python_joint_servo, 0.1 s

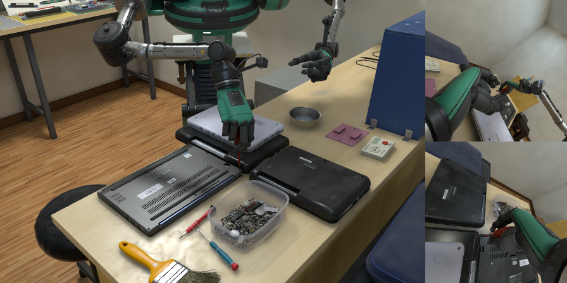R joints 73 21 -73 87 40 -74 48, 581 2 97, -5 -6 -100, 96 26 -6, 9, tips 16 33 124, 24 58 125, 6 58 124, -10 43 56, -22 42 51. L joints -66 58 32 138 41 22 95, 363 211 207, 37 -93 -2, -93 -36 -3, 42, tips 15 -18 124, 23 -75 126, 6 -75 125, -10 -40 66, -21 -39 60. Torso joints 227. Base. Camera 1373 -137 584, -85 8 -51, 11 99 -2
right.servo_j([1.272, 0.371, -1.277, 1.515, 0.694, -1.288, 0.833])
right.gripper.move(0.009)
right.move_thumb(0.016, 0.033, 0.124)
right.move_index(0.024, 0.058, 0.125)
right.move_middle(0.006, 0.058, 0.124)
right.move_ring(-0.010, 0.043, 0.056)
right.move_little(-0.022, 0.042, 0.051)
left.servo_j([-1.157, 1.020, 0.551, 2.404, 0.713, 0.385, 1.659])
left.gripper.move(0.042)
left.move_thumb(0.015, -0.018, 0.124)
left.move_index(0.023, -0.075, 0.126)
left.move_middle(0.006, -0.075, 0.125)
left.move_ring(-0.010, -0.040, 0.066)
left.move_little(-0.021, -0.039, 0.060)
torso.move(0.227)
base.move(0.000, 0.000, 0.000)

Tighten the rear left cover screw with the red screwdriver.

right.servo_j([1.258, 0.295, -1.271, 1.480, 0.574, -1.457, 1.117])
right.gripper.move(0.001)
right.move_thumb(0.016, 0.049, 0.119)
right.move_index(0.023, 0.053, 0.123)
right.move_middle(0.005, 0.049, 0.121)
right.move_ring(-0.010, 0.044, 0.056)
right.move_little(-0.021, 0.042, 0.050)
left.servo_j([-1.156, 1.021, 0.551, 2.403, 0.714, 0.385, 1.660])
left.move_thumb(0.015, -0.018, 0.125)
left.move_ring(-0.010, -0.041, 0.066)
